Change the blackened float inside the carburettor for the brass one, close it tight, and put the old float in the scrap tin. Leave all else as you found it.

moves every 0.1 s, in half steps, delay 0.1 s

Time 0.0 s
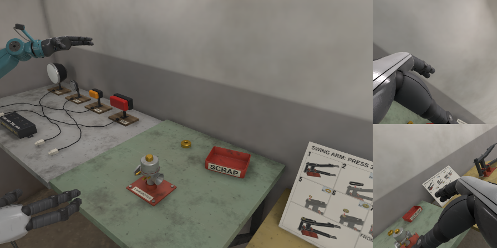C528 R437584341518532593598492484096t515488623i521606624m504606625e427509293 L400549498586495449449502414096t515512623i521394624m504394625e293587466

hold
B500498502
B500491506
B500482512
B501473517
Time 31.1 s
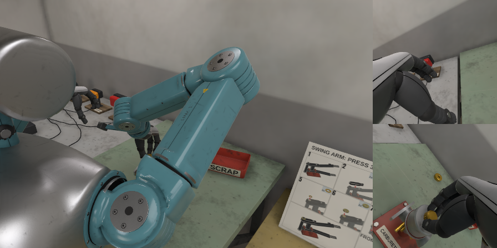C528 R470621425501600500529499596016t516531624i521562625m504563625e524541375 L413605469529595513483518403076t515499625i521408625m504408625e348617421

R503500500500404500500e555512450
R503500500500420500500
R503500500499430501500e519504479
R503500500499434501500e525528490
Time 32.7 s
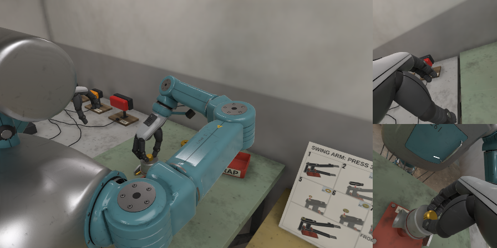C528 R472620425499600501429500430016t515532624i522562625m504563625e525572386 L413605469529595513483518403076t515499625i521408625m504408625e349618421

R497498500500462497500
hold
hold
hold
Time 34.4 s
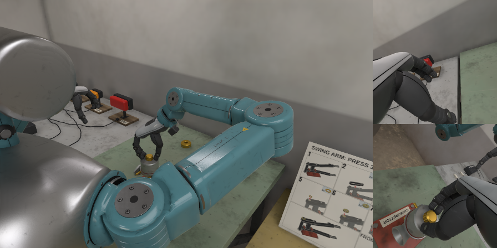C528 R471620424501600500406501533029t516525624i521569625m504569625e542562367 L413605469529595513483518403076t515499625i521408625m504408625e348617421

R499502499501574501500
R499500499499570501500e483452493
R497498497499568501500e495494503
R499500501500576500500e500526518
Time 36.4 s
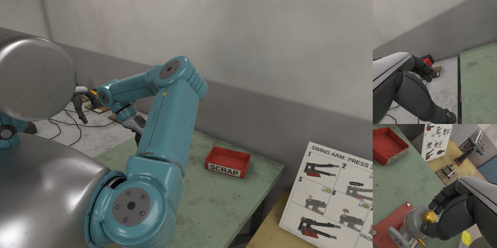C528 R471620425500600500590500456029t516525624i521569625m504569625e497549391 L413605469529595513483518403076t515499625i521408625m504408625e349618421

R500502500t500502500i500498500m500498500
Rt500505500i500495500m500495500
R500502500500498500500i500495500
Rt499505500i500495500m500495500
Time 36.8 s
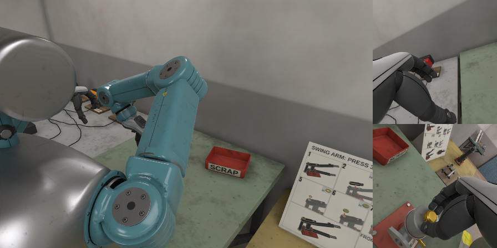C528 R471620425500600500590500456026t516527624i521567625m504567625e497549391 L413605469529595513483518403076t515499625i521408625m504408625e348618421

R500500500500498500500t499504500i500495500m500495500
R500500500500494500500t499500500i500499500m499500500
R499500499500480500500t500506498i500496498m500499499
R499500499500464500500t501513496i500492497m500497498
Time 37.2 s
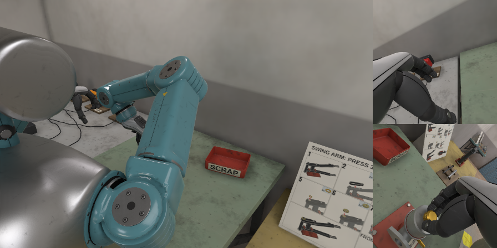C528 R471621425500600500591500458019t515529625i521563626m504563626e497549391 L413605469529595513483518403076t515499625i521408625m504408625e349618421

R499500499500432500500t501517494i499489496m500495497e512476487
R499500499500404500500t501516495m500495498
R499498499500390500500i499489497m500495498
R500498497500386500500e560474465
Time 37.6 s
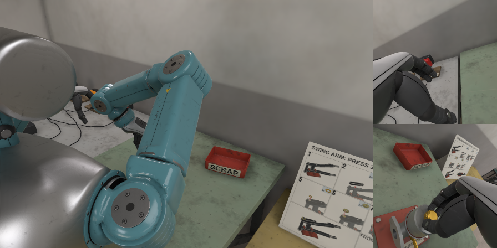C528 R470621425500600500600500503016t516532624i521563625m504563624e500545389 L413605469529595513483518403076t515499625i521408625m504408625e348617421

R500498497500386500500
R500498497500386500500
R501498499500386500500e595502447
R501500499499386501500
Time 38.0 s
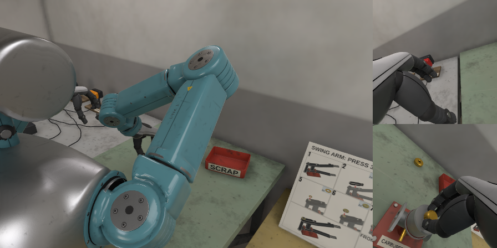C528 R470621425500600500565500576016t516532624i521563625m504563625e515541381 L413605469529595513483518403076t515499625i521408625m504408625e348618421

R501500499499386501500e597522436
R503500497500388500500
R503498497500402500500e555514450
R503500500499418501500t499515495e532502464
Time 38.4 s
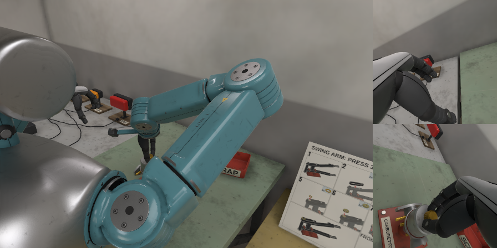C528 R470621425501600500488500599016t516532624i521563625m504563625e533545368 L413605469529595513483518403076t515499625i521408625m504408625e348618421

R503500500499428501500
R503498500500432503500e526532488
R503500503500432503500
R503500503500432500500
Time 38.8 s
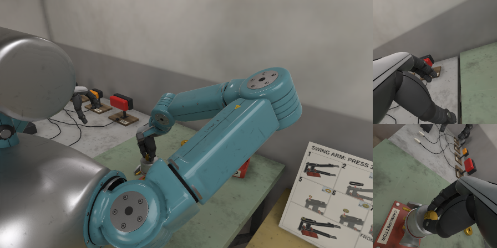C528 R470621424501600500438501578016t515532624i521562625m504563625e539548363 L413605469529595513483518403076t515499625i521408625m504408625e348618421

R503500503501428499500
R503500503500416500500
R503498503500406500500
R502498504500396500500e461546559
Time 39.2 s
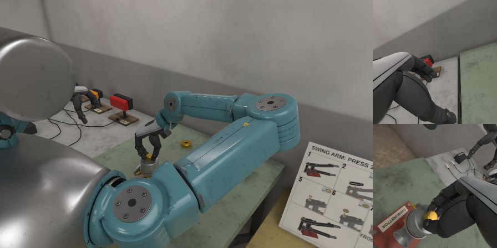C528 R471621424500600500406500535016t515532624i521562625m504563625e542561367 L413605469529595513483519403076t515499625i521408625m504408625e348617421

R500500503500388500500
R500500503500384500500
R500500503499384499500e414514573
R499498504500384497500
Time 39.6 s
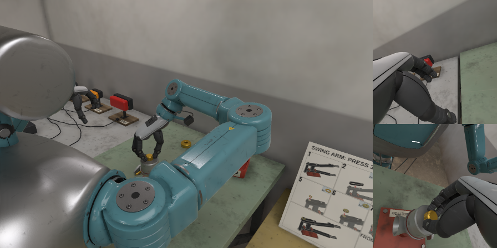C528 R471621424499600500409500459016t515532624i521562625m504563625e532570380 L413605469529595513483519403076t515499625i521408625m504408625e348617421

R497498503500392497500e410496554
R499498501500430497500
hold
hold
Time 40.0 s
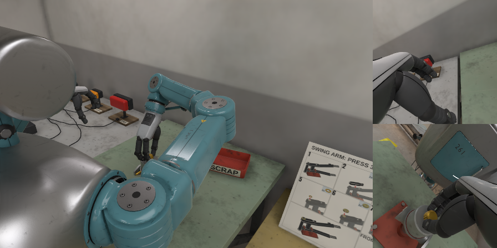C528 R472620425499600500457499410016t516531624i521562625m504563625e516570391 L413605469529595513483518403076t515499625i521408625m504408625e348617421

R497498500
hold
Rt500508498i500495498m500497499
R497498500500502500500t499500500i500499500m500500501
R497498500500512500500t500499500i500501500m500501500
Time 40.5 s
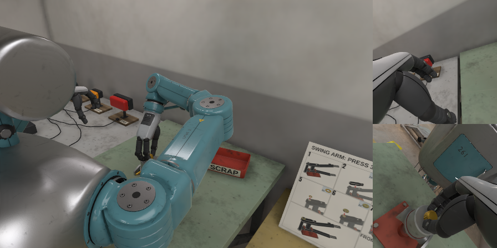C528 R472620425500600500459500409016t516531624i521562625m504563625e516570391 L413605469529595513483518403076t515499625i521408625m504408625e348617421

R499500499501528499500t500499500i500502500m500502500
R500500500501552499500t500499500i500502500m500503500
R501500499500584500500t500498500i500503500m500503500e567496460
R501500499500606500500t500496500i500504500m500503500
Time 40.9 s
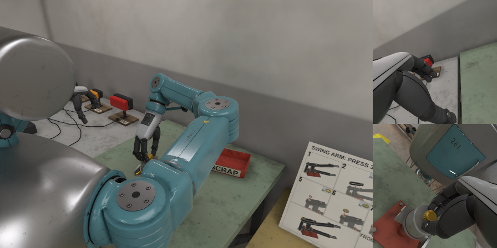C528 R471620425500600501441500419021t516529624i521565625m504565625e520571388 L413605469529595513483518403076t515499625i521408625m504408625e348617421

R501500499500614500500t500497500e585486431
R499498499500616500500i500503500m500502500
R499498499500616500500e563462425
R499500499500606503500t500499500
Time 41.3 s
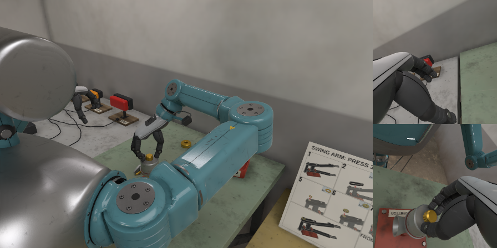C528 R471620425501600500401501486028t516525624i521569626m504568625e537568375 L413605469529595513483518403076t515499625i521408625m504408625e348618421

R499500499501592501500e521436449 Le500500500
R499500499501584501500m501501500
R500498500501576501500e483416474
R499500499501570501500e475428486
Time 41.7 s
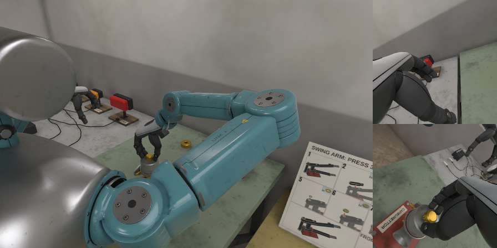C528 R471620425501600500415501553029t515525624i521570626m504569625e542555365 L413605469529595513483518403076t515499625i521408625m504408625e348618421

R499500499500566500500e484464497
R499500499499568501500e496504507
R500500503500582500500e496530526
R499500504501596501500
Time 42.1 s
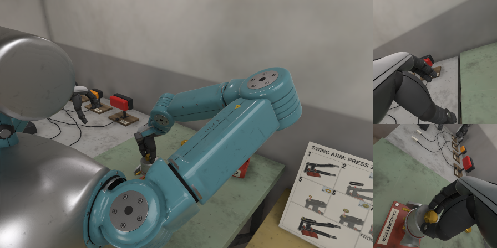C528 R470620424501600499451501587030t515525624i521570626m505569625e538547364 L413605469529595513483519403076t515499625i521408625m504408625e348617421

R498498506503606500500
R497498503501610499500
R500498503500614500500e408478565
R500500503500616500500
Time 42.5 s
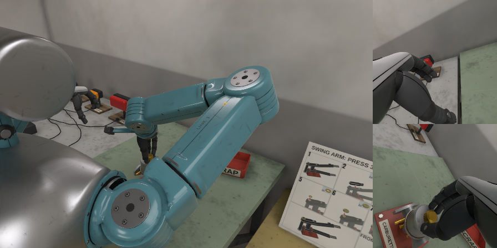C528 R470620425500600500512500599030t515525624i521570626m505569625e530548374 L413605469529595513483519403076t515499625i521408625m504408625e348617421

R501500501500616497500e406494555
R500502500499616499500e408500547
R500500500499616499500e417502536
R500500500499616499500
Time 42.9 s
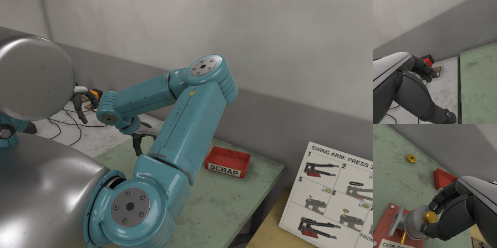C528 R471620425499600500587500550030t515525624i521570626m505569625e511546386 L413605469529595513483518403076t515499625i521408625m504408625e348617421

R500500500499614499500e438508522
R501500499499610499500e444502515
R500498500501576499500
R499500501500532500500e486502504
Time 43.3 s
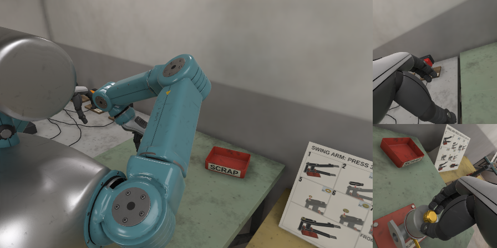C528 R471620425500600500598500479030t515525624i521570626m505569625e498548391 L413605469529595513483518403076t515499625i521408625m504408625e349617421

R501500501500506500500
hold
hold
Rt500504500i500495500m500496500
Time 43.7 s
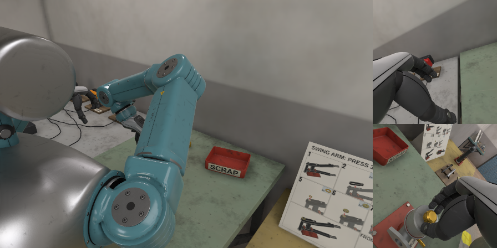C528 R471620425500600500590500456030t515525624i521570626m505569625e496548391 L413605469529595513483519403076t515499625i521408625m504408625e348617421

R501500499t500505500i500494500m500495500
R500500497500498500500i500494500
Rt500504500i500494500m500495500
R500500500500496500500t499499500i500494500m500495500
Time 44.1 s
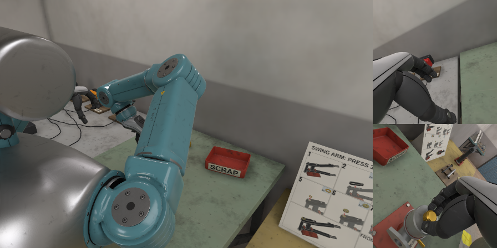C528 R471620425500600500590500456021t516528624i521564626m505565625e496548391 L413605469529595513483518403076t515499625i521408625m504408625e348617421

R500500500500494500500i500499499
R499500501500482500500t500504499i500496499m500500499
R499502501500464500500t501512497i499493498m500499499
R497500500500432500500t501514496i499491497m500498498
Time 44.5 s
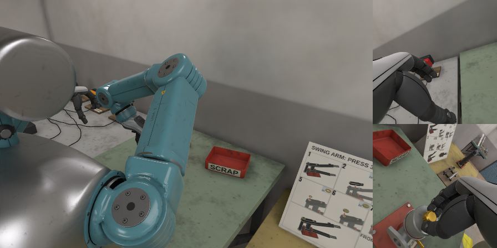C528 R471620425500600500593500462020t515528624i522563626m504562625e496547391 L413605469529595513483518403076t515499625i521408625m504408625e348617421

R499500499500402500500i499491497m500497499e531470477
R499500499500388500500i499490497m500496499
R500500497500386500500t500513497i499489497
R500500497499386501500t501515496i499488496m500495498e573480460
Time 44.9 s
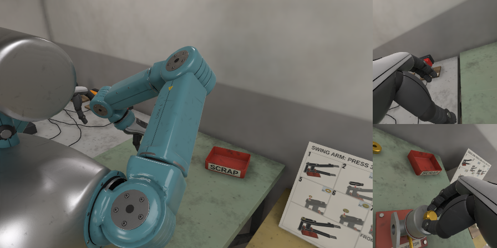C528 R471620425501600500597499524017t516530624i521562626m504563625e502542387 L413605469529595513483518403076t515499625i521408625m504408625e349618421

R500500497499386501500t501516495
R500500497500388500500i500488496
R501500496500388500500e599518443
R503500497499386501500e595520435
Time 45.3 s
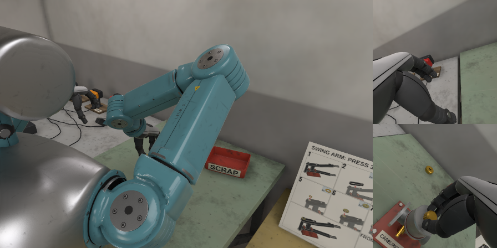C528 R470620425500600500548500588016t516531624i521562626m504562625e519541378 L413605469529595513483518403076t515499625i521408625m504408625e348617421

R503500497499388501500
R503500497499404501500e557516451
R503502497499422501500e529502467
R503500500499430501500
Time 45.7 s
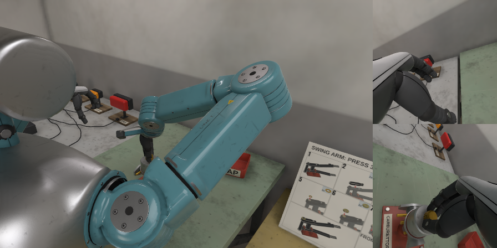C528 R470620424501600500472500596016t516532624i522562626m504563625e535544366 L413605469529595513483518403076t515499625i521408625m504408625e348617421

R503500500499432501500e528534490
R504500501499434501500
R504500501500434500500
R503500500500428500500
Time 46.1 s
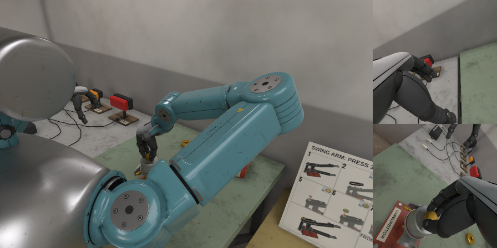C528 R471620424500600500429500571016t516532624i522562626m504563625e540550363 L413605469529595513483518403076t515499625i521408625m504408625e348618421

R503500500500418500500
R503500503500408500500t500514496m500494498
R503500503500396500500e465550557
R503500503500388500500
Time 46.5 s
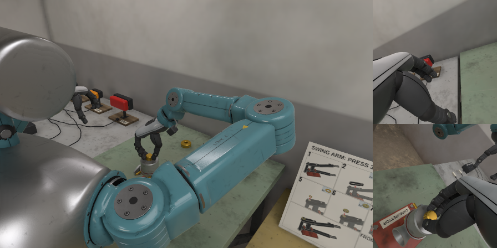C528 R471620424501600500402501520016t516532624i522562626m504563625e541564369 L413605469529595513483518403076t515499625i521408625m504408625e348618421

R503500503500386500500e429522571
R500500503500386500500
R500500503501386499500e410506565
R500500503501390499500
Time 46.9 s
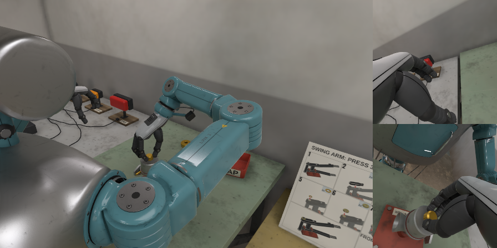C528 R471620424499600500418499443016t516531624i522561626m504562625e528570383 L413605469529595513483519403076t515499625i521408625m504408625e348617421

R499500501500426497500
R499500501500470497500
hold
hold
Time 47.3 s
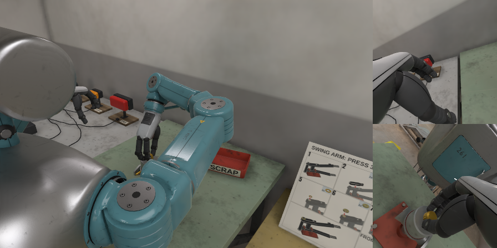C528 R472620425499600499459499409016t516531624i522561626m504562625e516571391 L413605469529595513483518403076t515499625i521408625m504408625e349618421

hold
R499500501501502499500t499509498i499494498m501497499
R499500501501506499500t500501500i500499500m500499500
R499500501501518499500t500499500i500501500m500501500e512492492
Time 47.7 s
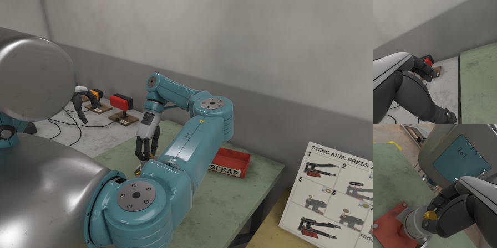C528 R471620425500600500458500409016t516531624i522561626m504562625e516571391 L413605469529595513483518403076t515499625i521408625m504408625e349618421

R500500500500536500500t500499500i500501500m500502500
R500500500500570500500t500498500i500502500m500502500
R500502500500598500500t500498500i500502500m500503500e578494448
R501500499501612501500t500495500i500507500m500505500
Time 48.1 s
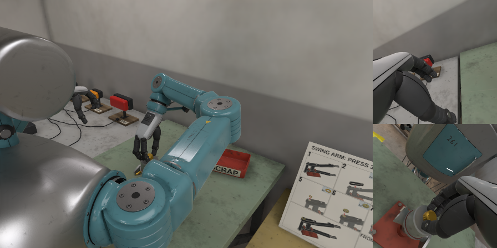C528 R471620425501600500435501424020t516529625i522564626m504564625e522571387 L413605469529595513483518403076t515499625i521408625m504408625e348618421

R500500497501614501500t500496500i499507499e582482428
R500500497500616503500t499497500i499505499
R499498499500614503500i500501500e554458430
R499498499500600503500i500499500e529438446
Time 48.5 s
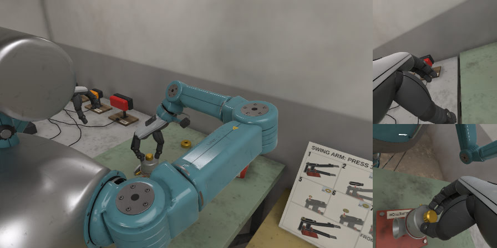C528 R471620425501600500400501496030t516524625i521571625m504569625e538567373 L413605469529595513483518403076t515499625i521408625m504408625e348618421

R499500499501586501500
R497500500500580500500i500499500e491422471
R499500499500572500500
R499498499500566500500
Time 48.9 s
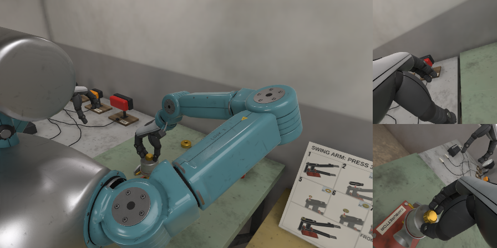C528 R471620424501600500419501559031t515524625i521570625m504569625e541553364 L413605469529595513483518403076t515499625i521408625m504408625e348618421

R499500499499564501500e480464498
R499500499499570501500e496506510
R500500503501584501500e499536528
R500498506503596500500
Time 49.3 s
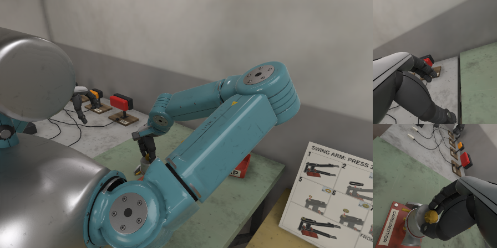C528 R470620424500600499455501590030t515524625i521569626m504569625e537545364 L413605469529595513483518403076t515499625i521408625m504408625e348618421

R499498504503606500500
R497498503500612500500
R497500503500614500500e405482565
R500500503500616500500
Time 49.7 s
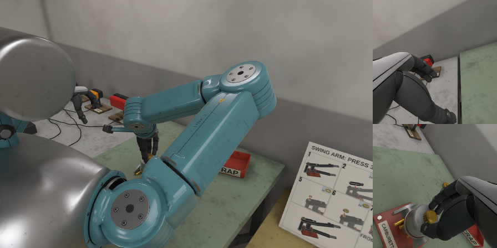C528 R470620425499600500528500596030t515524625i521569626m504569625e528546375 L413605469529595513483518403076t515499625i521408625m504408625e349617421

R501500501500616497500
R500500500499616499500e412504545
R500502500499616499500e420500533
R500500500499614499500
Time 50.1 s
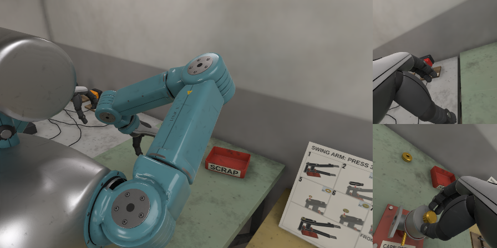C528 R471620425499600501585500553030t515524625i521569626m504569625e509545386 L413605469529595513483518403076t515499625i521408625m504408625e349617421

R500500500499614499500e446520525
R500502500500604500500e454510516
R500500500500562500500
R500498500500522500500
